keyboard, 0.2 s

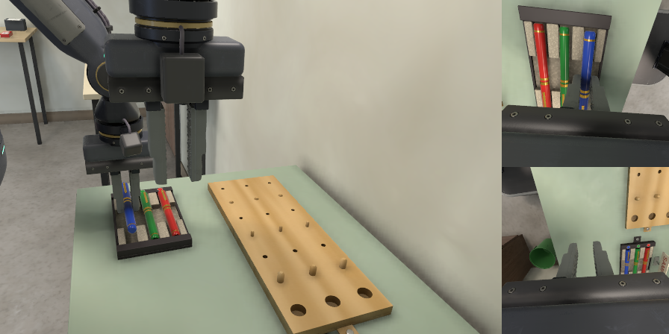R -61 163 332, 0 100 0, 95 0 32, 22. L -187 342 551, 0 100 1, -93 1 -37, 13. Base. Camera 374, 3 43 90, 100 -6 0

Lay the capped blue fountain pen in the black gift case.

L> f1 i1 x4
